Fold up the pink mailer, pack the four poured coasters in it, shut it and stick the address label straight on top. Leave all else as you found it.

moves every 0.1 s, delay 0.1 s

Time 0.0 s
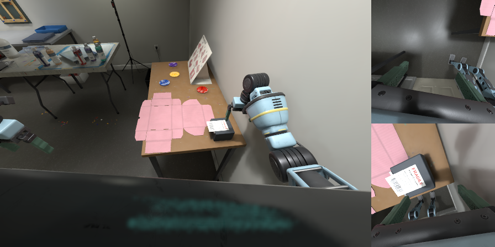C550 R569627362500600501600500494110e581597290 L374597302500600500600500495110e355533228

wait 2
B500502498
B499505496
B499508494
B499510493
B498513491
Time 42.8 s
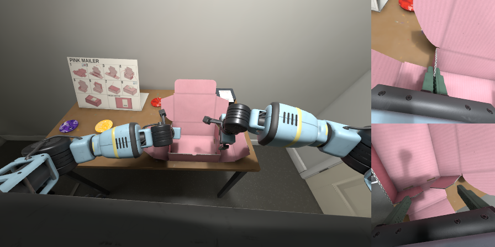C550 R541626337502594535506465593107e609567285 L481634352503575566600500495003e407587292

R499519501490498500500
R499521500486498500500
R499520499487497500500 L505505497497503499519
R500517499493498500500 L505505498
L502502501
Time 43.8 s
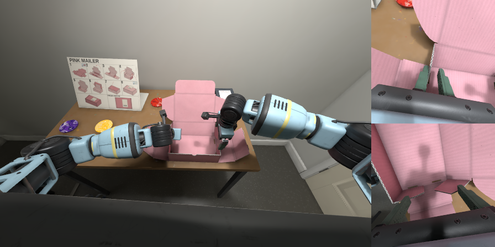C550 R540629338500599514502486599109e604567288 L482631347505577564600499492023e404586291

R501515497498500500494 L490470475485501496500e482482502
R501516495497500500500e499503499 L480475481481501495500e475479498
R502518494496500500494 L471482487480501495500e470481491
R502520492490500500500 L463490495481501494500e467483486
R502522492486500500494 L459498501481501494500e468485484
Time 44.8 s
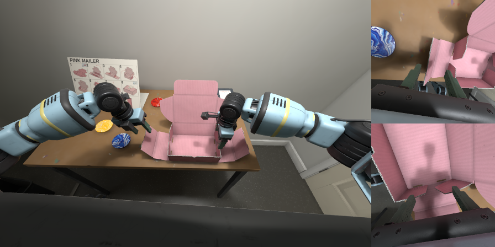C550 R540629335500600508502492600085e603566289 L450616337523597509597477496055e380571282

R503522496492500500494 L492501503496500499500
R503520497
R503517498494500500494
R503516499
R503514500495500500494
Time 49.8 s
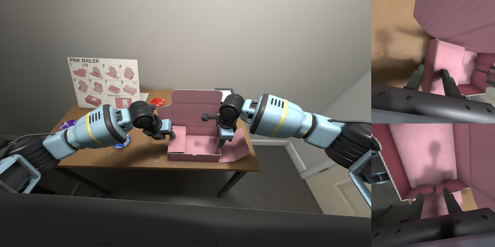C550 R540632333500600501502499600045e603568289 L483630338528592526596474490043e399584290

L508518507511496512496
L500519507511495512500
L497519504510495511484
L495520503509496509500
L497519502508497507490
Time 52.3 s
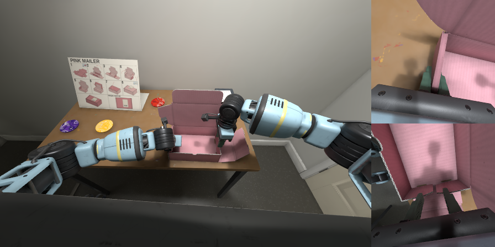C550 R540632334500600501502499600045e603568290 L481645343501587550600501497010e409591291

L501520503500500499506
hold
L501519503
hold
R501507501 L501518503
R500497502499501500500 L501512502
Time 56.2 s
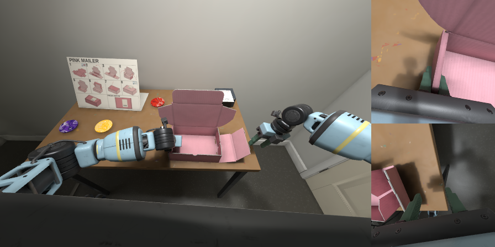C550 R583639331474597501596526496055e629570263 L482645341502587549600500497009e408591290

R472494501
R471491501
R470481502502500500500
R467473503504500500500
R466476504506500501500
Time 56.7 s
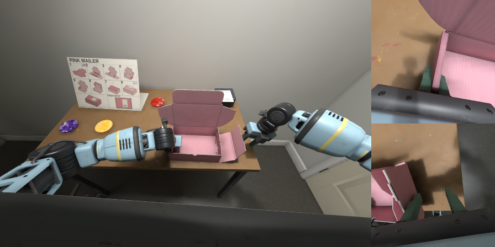C550 R567633331475597503597525497055e625569268 L482645341502587549600500497009e408591290

R466485504506500502500e493498509
R467493504508500503500e493501508
R467498505509499504500e493505506
R470505504509499504500
R472509504509500502488
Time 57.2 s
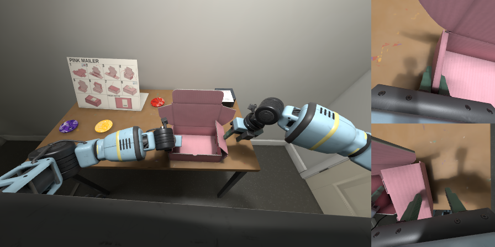C550 R551627333471595515596529501055e622570272 L482645341501587549600500497009e408591290

R473511502508501497500
R475511501509502493500
R483515504509503489504
R494518507509504487497
R501518506510504487500
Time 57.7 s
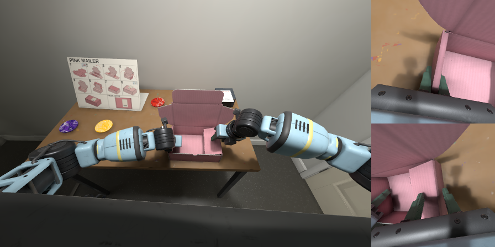C550 R537632335479592532598522503045e614576277 L482645341501587549600500497009e409591290

R505519504509504488480
R507518502509505489500
R506517502508504492490e492508502
R508515502504503495474
R508514503501501498500
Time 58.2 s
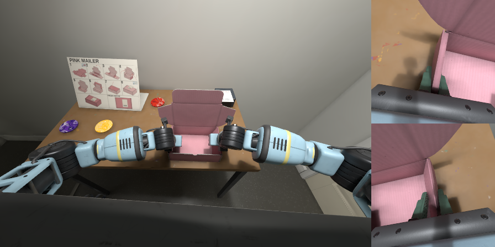C550 R540639337502587550600500496016e609580279 L482645342501587549600500497009e409591290

hold
R503511503
hold
hold
hold
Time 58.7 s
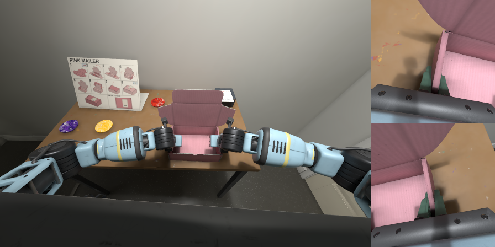C550 R541640337502586551600500496008e609580279 L482645342501587549600500498009e409591290

hold
hold
hold
hold
R502515504499500500506
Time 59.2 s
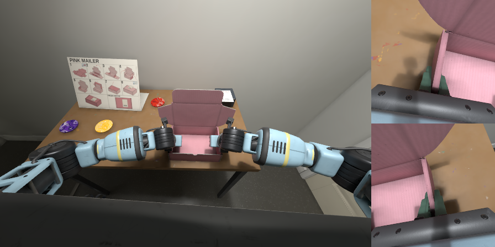C550 R541640337502586551600500496008e609580279 L482645342501587549600500498009e409591290

R502520505
R502524505 L500505500
R501525504
R501525503
R500524503
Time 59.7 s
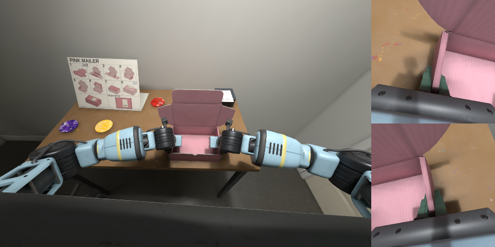C550 R541644338503586552600499496009e608582279 L481645342501587549600500498009e409591290

hold
hold
R500521503499500501506
hold
R500519503500500500500
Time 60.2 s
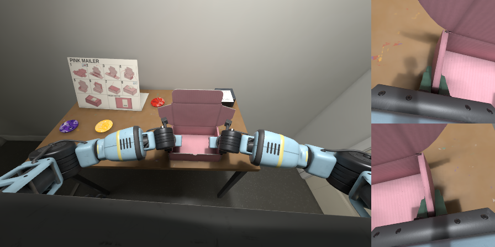C550 R541645339502587550600499496010e607583279 L481645342501587549600500498009e409591291

hold
hold
R500510503500499500490 L500503500500500499490
R500503503500498500521 L501501500500499499521
R500501503 L501500500
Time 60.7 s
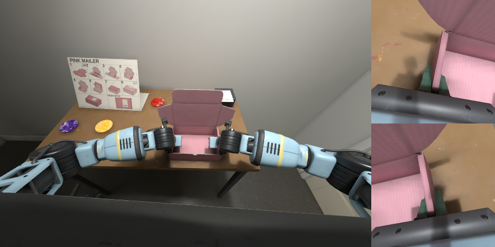C550 R541645338502587550600499496009e607583279 L481645342501587549600500498009e409591290

hold
R502502501501499500500
R502500499 L499499498
R502484490e507491500 L498483490e495493502
R501466480e512484500 L498465481e492488504
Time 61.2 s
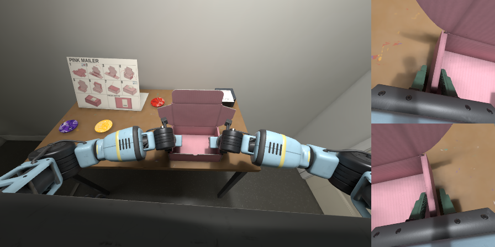C550 R540644338501586550600500499030e608582278 L482644341502587549600499498030e408591290

R500456479498500500500e511481501 L498455479e492485505
R502457481496501500500e509480502 L494456483500500501540e492484505
R509462480492500500500 L479467494499500501540e481483500
R518468476488500500500 L464481502497500500540e468484492
R526475473487500500500 L454493507494499500540e462485485
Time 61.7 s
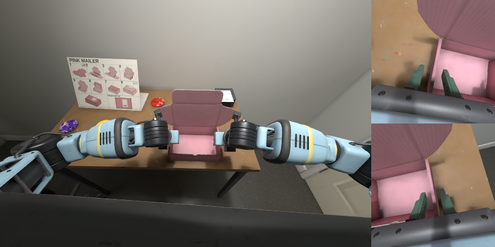C550 R542624327501589545600500499030e614572278 L478624333501587549600500498049e402583291

R532481471487500500500 L451501510493500500540e463485482
R535485470487500500500 L450505511492500500533
R536486469487500500500 L449506511492500501500
R535484470487500500500 L449505510492500501500
R534485470487500500500 L450506509492500500500
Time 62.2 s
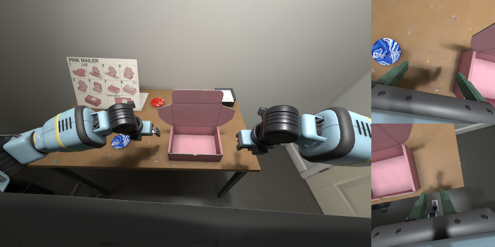C550 R560611310500598522600500499030e631561264 L448623338501593537600500498110e379573279

R535485470486500500500 L449506509492500500500
R535484470487500500500 L449507508492500501500
R534484470491500500500 L450507507493500501500e485487486
R532486472494500500500 L453509507493500500500
R520492482 L465523505494499500500
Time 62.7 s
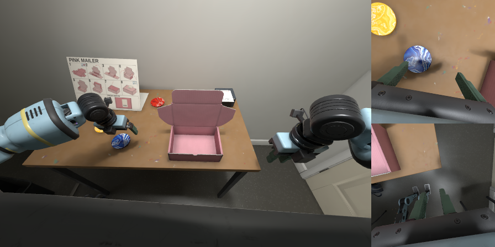C550 R577603295500600503600500499030e640554249 L424625341501597524600500498110e371568272

L481536502495499500500
L492528501497500501500
R500500501
hold
L501500499
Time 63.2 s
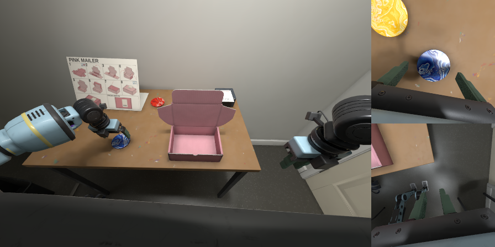C550 R582601290500600500600500499030e642552243 L413636343501599517600500499110e371570270

hold
hold
L502515501
L503528501500501500500
L503530500
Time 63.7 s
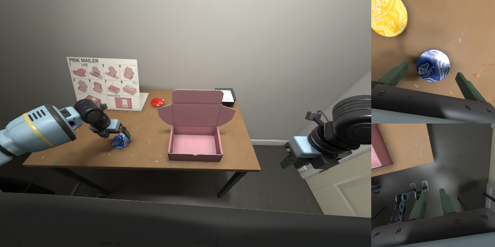C550 R582601291500600500600500499030e642552243 L413638343500599517600500499110e372571271

L501522500
L500512499
hold
hold
L500502500500500500474
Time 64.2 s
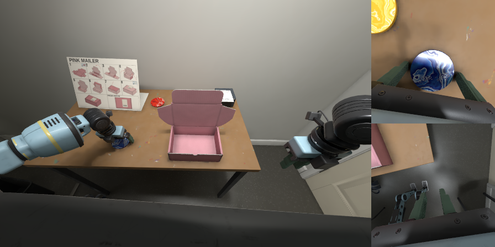C550 R582601291500600500600500499030e642552243 L414648344500599517600500498110e374575271

hold
hold
hold
L499499500
L499480500
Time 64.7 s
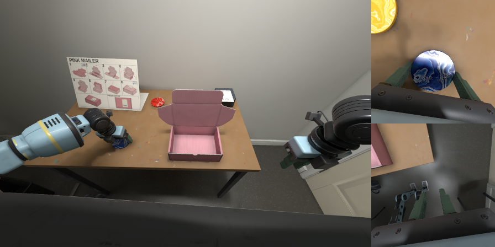C550 R582601291500600500600500499030e642552243 L414648344500598517600500498094e374575271

L499462500e492482499
L500469500
hold
hold
hold
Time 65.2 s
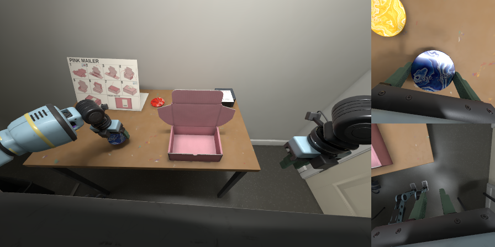C550 R582602291500600500600500499030e642552243 L414637343500599517600500498094e371570271

hold
R500500500
L500499500
L500499499
hold
hold
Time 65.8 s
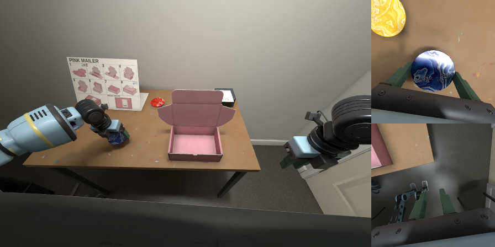C550 R582602291500600500600500499030e642552243 L414637343500599517600500498094e371570271

hold
L503478500
L509459499
L526465496
L542483493
L551493493
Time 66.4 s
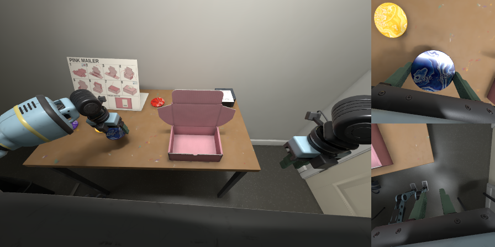C550 R582601291500600500600500499030e642552243 L419625342501598517600500498094e372568273

L552496493e522507523
L552497492e525507524
L552496492500500499500e528508524
L553496493e532509524
L552496494e535508523
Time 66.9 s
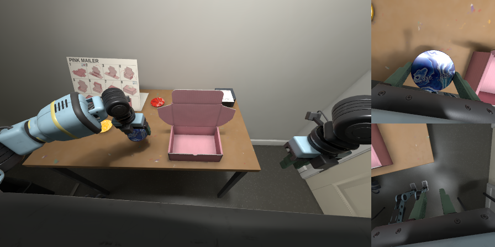C550 R582601291500600500600500499030e642552243 L450622338500598517600500498094e388573288

L553496495e538506523
L552496495
L552496495
L553495495
L552496495
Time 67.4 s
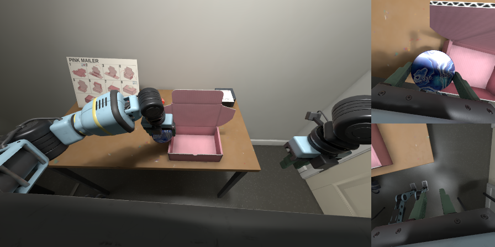C550 R582601291500600500600500499030e642552243 L476620336501599517600500498094e406575297

L552497495
L551502495e546499509
L547511496e543501505
L534527498
L520543499
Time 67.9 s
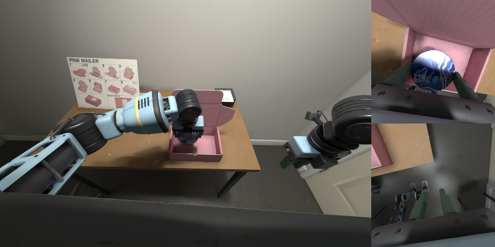C550 R582602291500600500600500499030e642552243 L504621334500598517600500498094e431577303

L508550501
L502550501
L499537500
L499521500
L499509500
